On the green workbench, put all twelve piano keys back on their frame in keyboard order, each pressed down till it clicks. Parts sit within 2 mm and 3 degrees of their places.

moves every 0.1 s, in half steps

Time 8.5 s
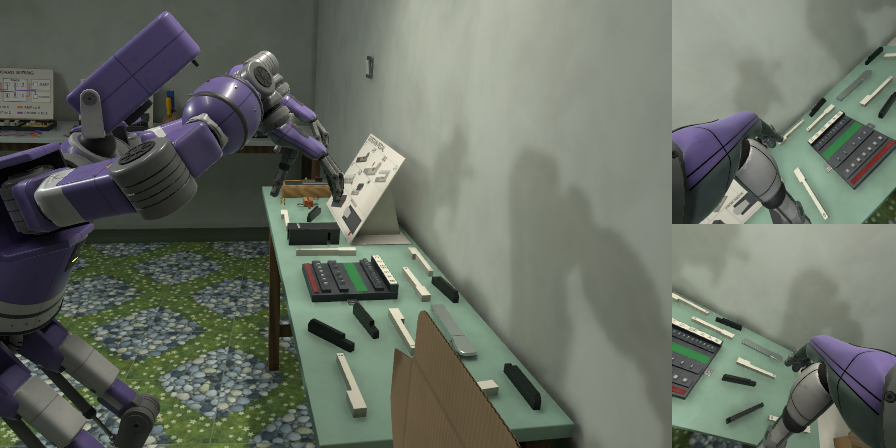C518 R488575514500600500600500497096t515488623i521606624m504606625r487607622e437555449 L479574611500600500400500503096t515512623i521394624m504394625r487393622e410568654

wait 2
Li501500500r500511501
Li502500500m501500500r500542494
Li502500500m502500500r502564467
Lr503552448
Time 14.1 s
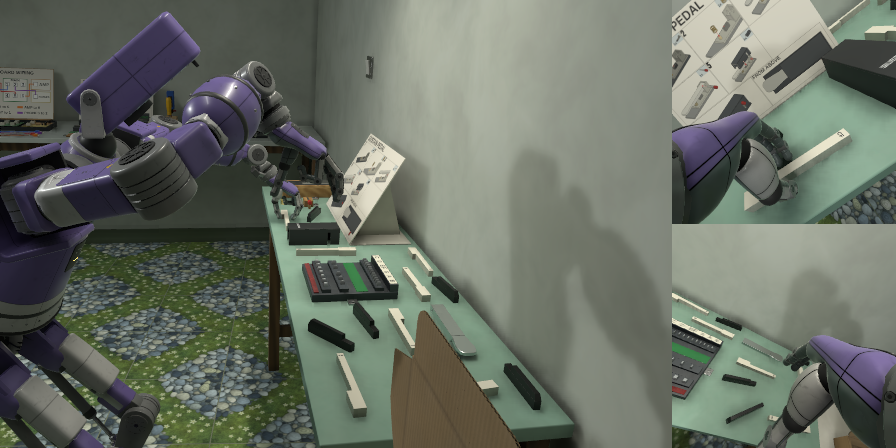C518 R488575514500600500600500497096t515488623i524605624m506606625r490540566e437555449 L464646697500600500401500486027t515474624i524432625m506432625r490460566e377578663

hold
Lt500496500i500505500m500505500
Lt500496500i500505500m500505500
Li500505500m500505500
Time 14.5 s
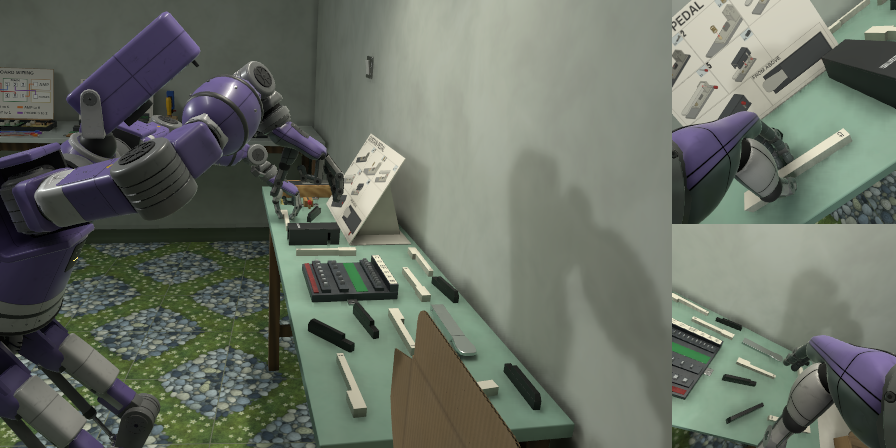C518 R488575514500600500600500497096t515488623i524605624m506606625r490540566e437555449 L464646697500600500401500486017t515470624i524438625m506437625r490460566e377578663

Lt500497500i500505500m500505500
Lt500497500i500505500m501505500
Lt500496500i500505500m501505500
Lt501500500i499501500m500501500
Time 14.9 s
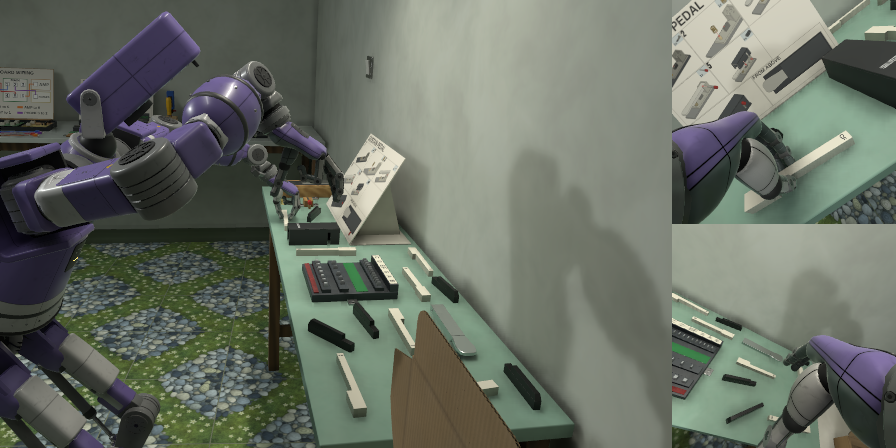C518 R488575514500600500600500497096t515488623i524605624m506606625r490540566e437555449 L464646697500600500401500486010t515468625i524443626m507442626r490460566e377578663

Lt501495499i499502499m499501499r500500499
Lt501491497i499504498m499503498r500500497
Lt501488496i499505498m500505497
L500496500r500500497
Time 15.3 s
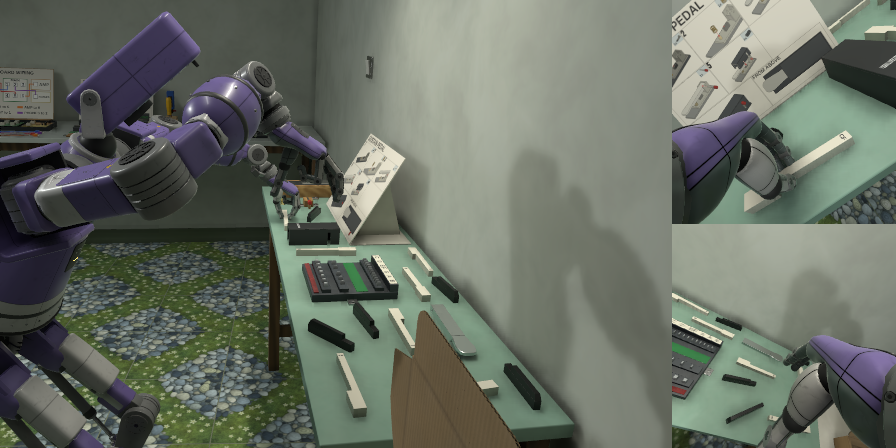C518 R488575514500600500600500497096t515488623i524605624m506606625r490540566e437555449 L464646697500600500401500486009t515466624i524443625m506443625r490459563e377578663

L500486500t501489497i499507498m500506498r500500497
L500468500
L500450500r500500497
L500440500
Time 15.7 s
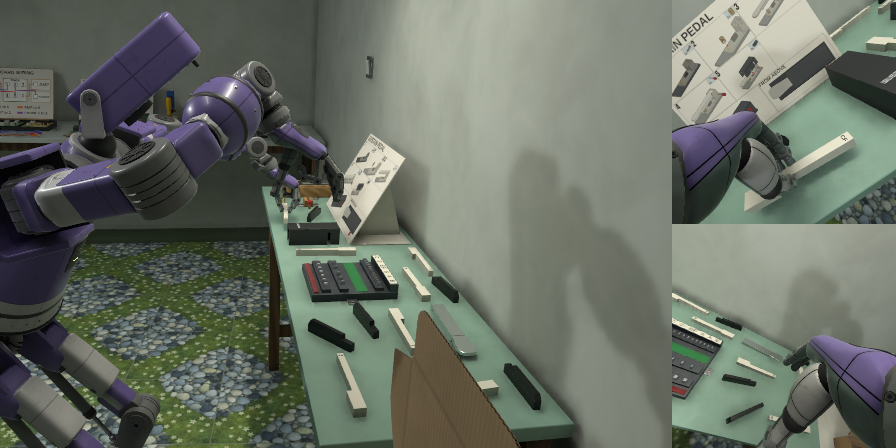C518 R488575514500600500600500497096t515488623i524605624m506606625r490540566e437555449 L464638697500600500401500486008t515467624i524444626m507443625r490459560e376577663

L500436500i498505498r500499497
L500446500
L500460500
L500478500r500499498
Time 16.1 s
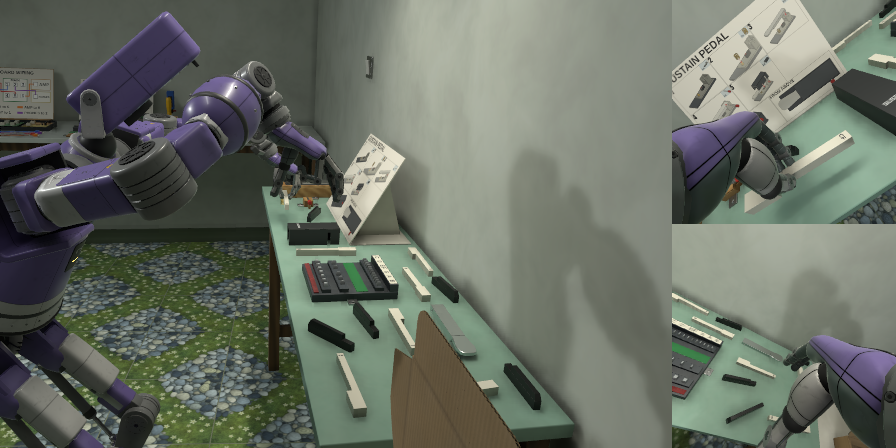C518 R488575514500600500600500497096t515488623i524605624m506606625r490540566e437555449 L464628697500600500401500486008t515467624i524444626m506443625r490458558e374576663

L500492500
hold
hold
L506498488500494500500
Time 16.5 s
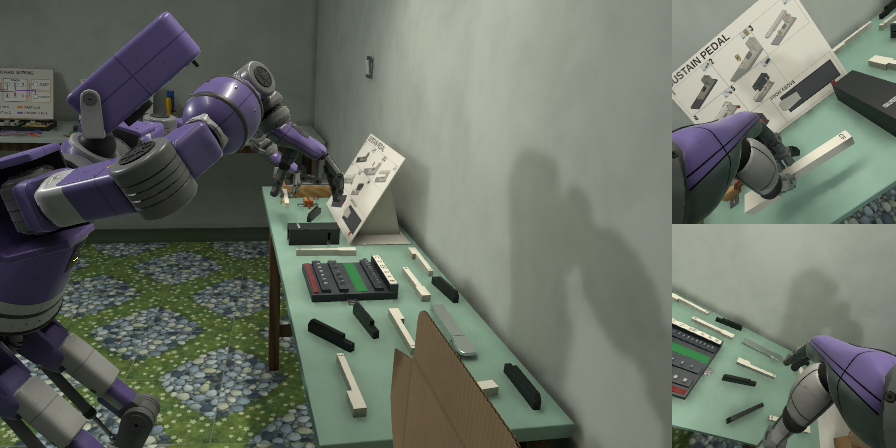C518 R488575514500600500600500498096t515488623i524605624m506606625r490540566e437555449 L464627697500600500401500486008t515467624i524444626m506443625r490458556e374576663

L514496469500486500500
L524496439500472500500e488500501
L533498414500460500500e498504501
L541498393500452500500
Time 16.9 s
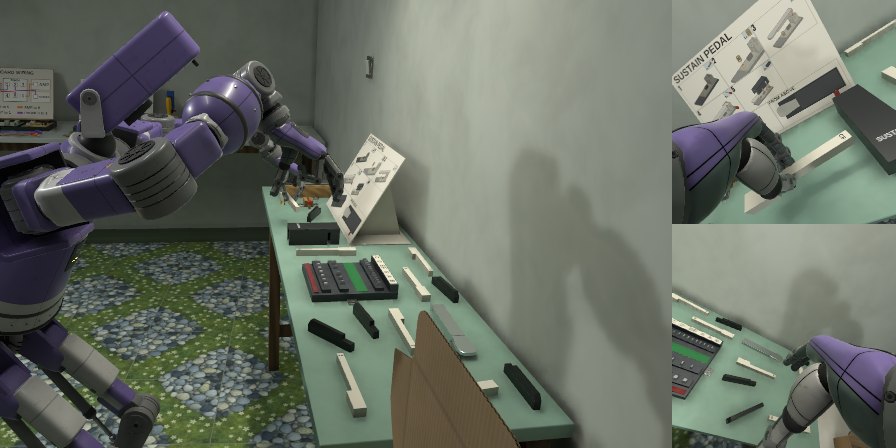C518 R488575514500600500600500497096t515488623i524605624m506606625r490540566e437555449 L470627683499600500407499464008t515467624i523444626m506443625r490458556e373576663

L547500381497446500500
L550500378499444498500
L548500382500444500500
L548500379500442500500
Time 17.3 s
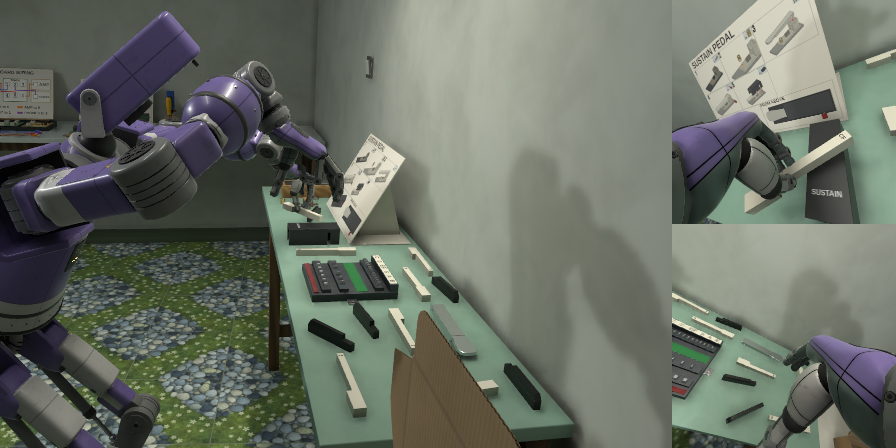C518 R488575514500600500600500497096t515488623i524605624m506606625r490540566e437555449 L479627660500600500425500434008t515467624i523444626m506443625r490458556e386578662

L548500379500442500500
L547500378500444500500e638518449
L547500378500444500500
L549500377500444500500
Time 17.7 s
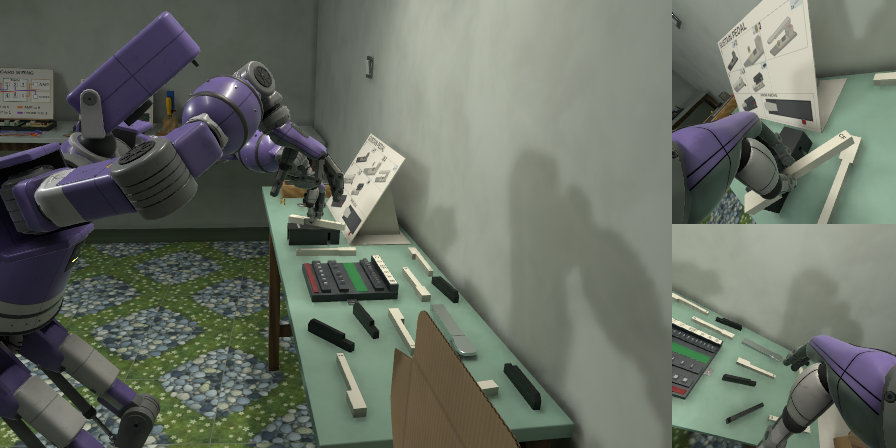C518 R488575514500600500600500497096t515488623i524605624m506606625r490540566e437555449 L490627632501600500462500407008t515467624i523444626m506443625r490458556e414583653

L547502378500444503500e627500402
L548502375500444503500e622476386
L547498381500446500500e602454381
L542500394502452499500e584452380
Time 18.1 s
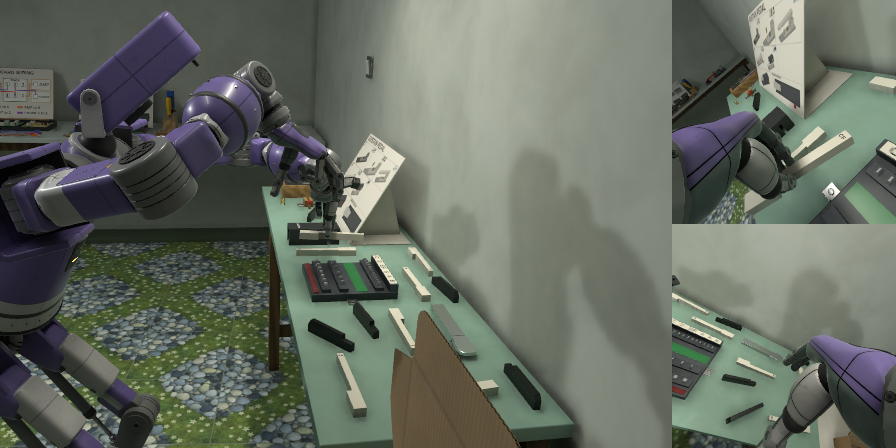C518 R488575514500600500600500497096t515488623i524605624m506606625r490540566e437555449 L499627609500600500497500400008t515467624i524444626m506443625r490458556e439579630

L532502417502460499500e557466398
L522516443500474500500e537484424
L511530471500486500500e517496459
L504532489e507500482
